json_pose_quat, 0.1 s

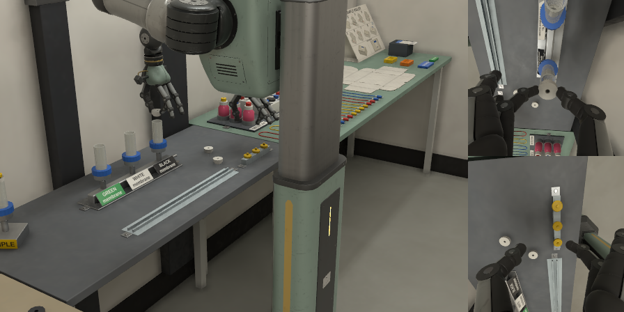R 314 -383 139, -2 0 -100, -100 0 2, 66, tips 0 -43 145, 23 103 129, 0 41 146, -23 102 129. L 495 -125 214, -2 0 -100, 100 -1 -2, 25, tips 0 25 144, 23 -78 145, 0 -18 146, -23 -81 144. Base. Camera -738 1305 806, 51 -77 -38, -84 -55 -1
{"right": {"position": [0.314, -0.383, 0.139], "rotation": [0.006, 0.707, -0.707, -0.008], "gripper": 0.066, "thumb": [0.000, -0.043, 0.145], "index": [0.023, 0.103, 0.129], "middle": [0.000, 0.041, 0.146], "ring": [-0.023, 0.102, 0.129]}, "left": {"position": [0.495, -0.125, 0.214], "rotation": [0.006, -0.710, -0.705, 0.007], "gripper": 0.025, "thumb": [0.000, 0.025, 0.144], "index": [0.023, -0.078, 0.145], "middle": [0.000, -0.018, 0.146], "ring": [-0.023, -0.081, 0.144]}, "base": [0.000, 0.000, 0.000]}

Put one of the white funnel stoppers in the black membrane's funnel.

{"right": {"position": [0.314, -0.384, 0.139], "thumb": [0.000, -0.042, 0.145], "index": [0.023, 0.103, 0.128]}, "left": {"position": [0.494, -0.124, 0.214], "gripper": 0.010, "thumb": [0.000, 0.004, 0.136], "index": [0.023, -0.078, 0.144], "middle": [0.000, 0.014, 0.130]}}
